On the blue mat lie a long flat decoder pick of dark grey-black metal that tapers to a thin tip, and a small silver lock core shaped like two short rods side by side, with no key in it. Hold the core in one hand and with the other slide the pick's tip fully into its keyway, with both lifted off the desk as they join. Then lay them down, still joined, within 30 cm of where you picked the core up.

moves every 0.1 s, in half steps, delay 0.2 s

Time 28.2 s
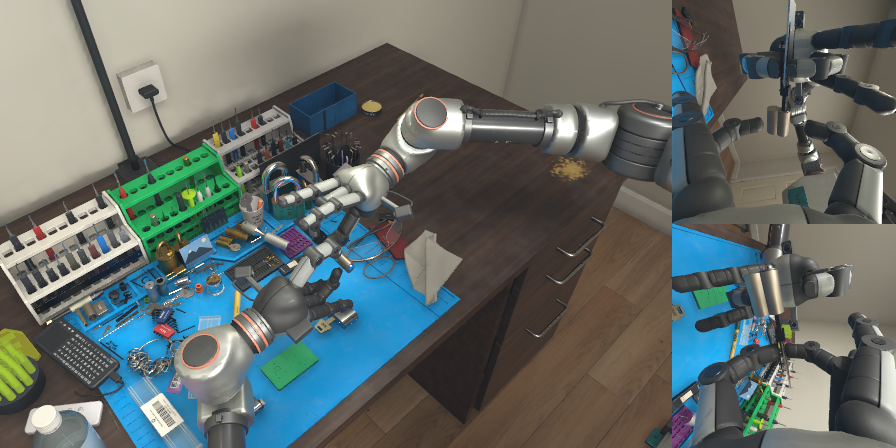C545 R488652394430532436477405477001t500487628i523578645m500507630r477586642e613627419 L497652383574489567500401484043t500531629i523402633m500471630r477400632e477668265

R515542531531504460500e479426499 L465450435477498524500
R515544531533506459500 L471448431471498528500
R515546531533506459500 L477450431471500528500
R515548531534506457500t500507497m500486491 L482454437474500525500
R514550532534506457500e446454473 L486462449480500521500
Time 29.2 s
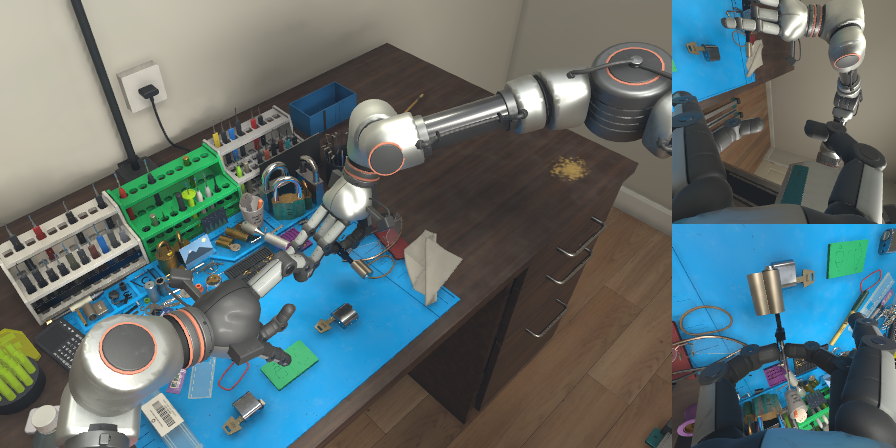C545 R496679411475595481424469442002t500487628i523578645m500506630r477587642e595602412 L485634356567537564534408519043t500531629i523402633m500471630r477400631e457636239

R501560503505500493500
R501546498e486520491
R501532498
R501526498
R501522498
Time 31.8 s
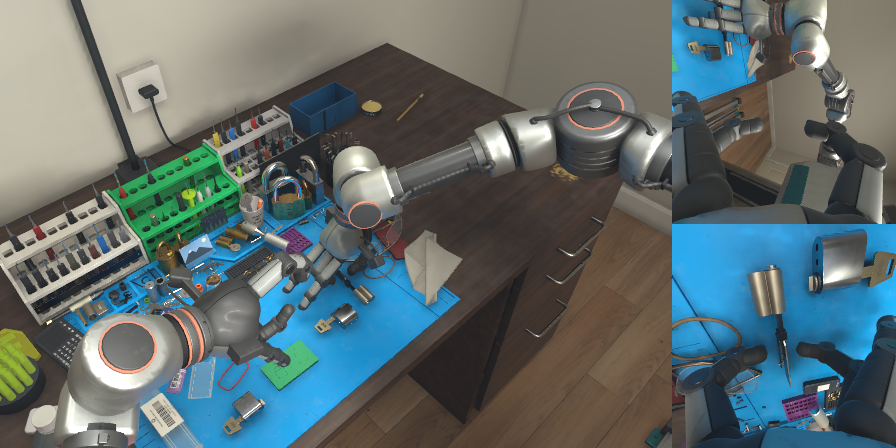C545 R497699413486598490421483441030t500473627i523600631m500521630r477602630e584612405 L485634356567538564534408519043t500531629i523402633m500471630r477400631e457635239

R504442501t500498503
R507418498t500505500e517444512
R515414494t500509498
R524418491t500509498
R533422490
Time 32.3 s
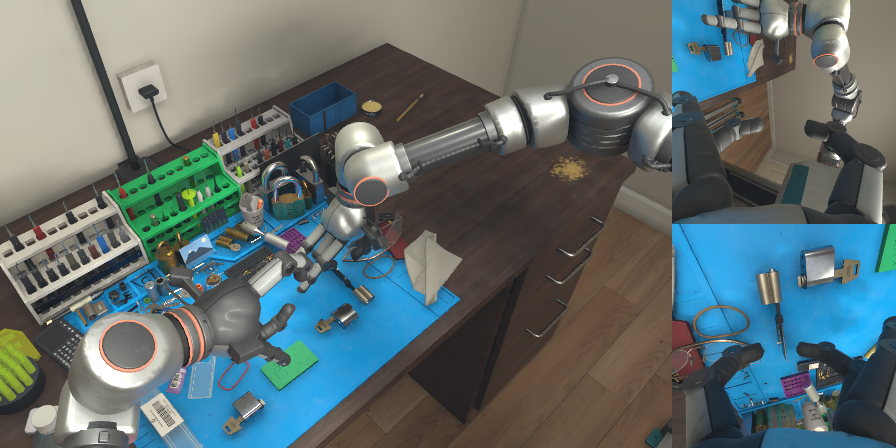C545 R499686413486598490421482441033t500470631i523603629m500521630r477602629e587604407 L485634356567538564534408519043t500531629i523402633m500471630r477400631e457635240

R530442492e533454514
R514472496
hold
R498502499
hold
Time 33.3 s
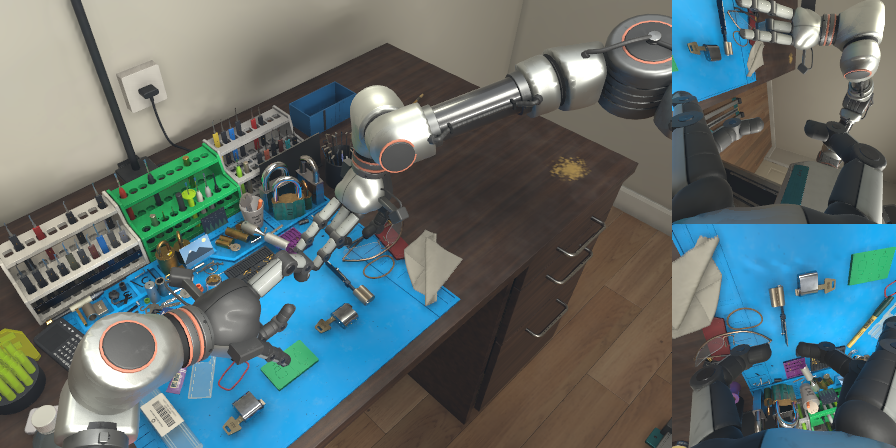C545 R505671411486598489421482441026t500477629i523603629m500521630r477602629e596592411 L485634356567538564534408519043t500531629i523402633m500471630r477400631e457635240

hold
hold
hold
hold
hold
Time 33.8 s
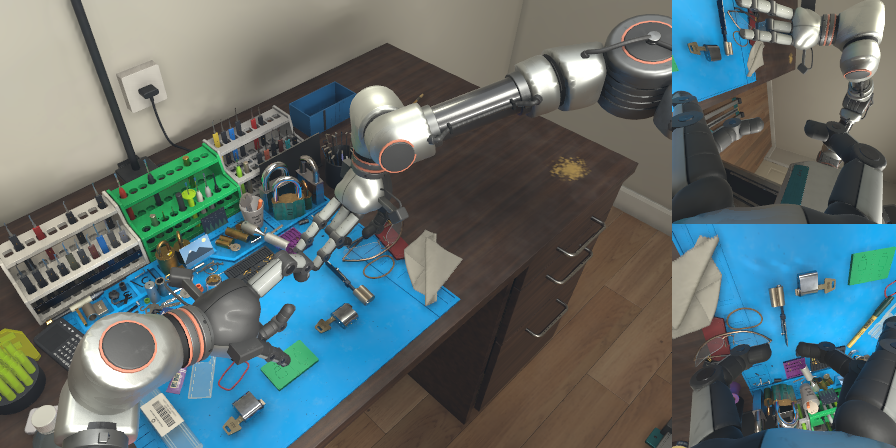C545 R505671411486598489421482441026t500477629i523603629m500521630r477602629e596592411 L485634356567538564534408519043t500531629i523402633m500471630r477400631e457635240

hold
hold
hold
hold
hold
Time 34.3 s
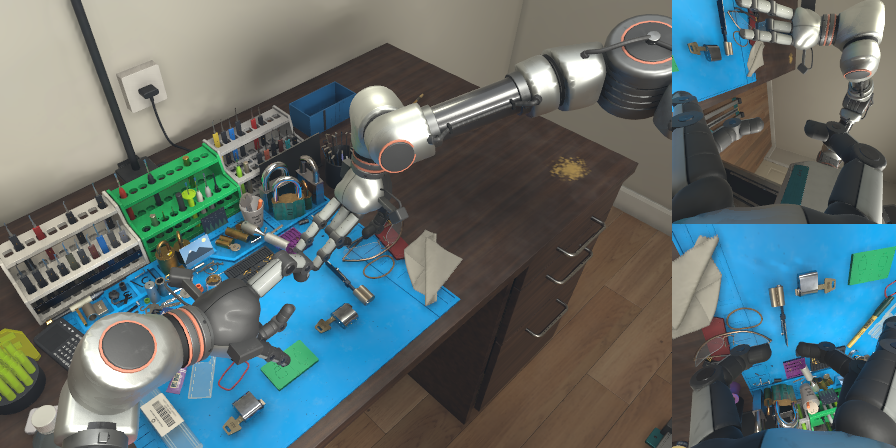C545 R505671411486598489421482441026t500477629i523603629m500521630r477602629e596592411 L485634356567538564534408519043t500531629i523402633m500471630r477400631e457635240

done
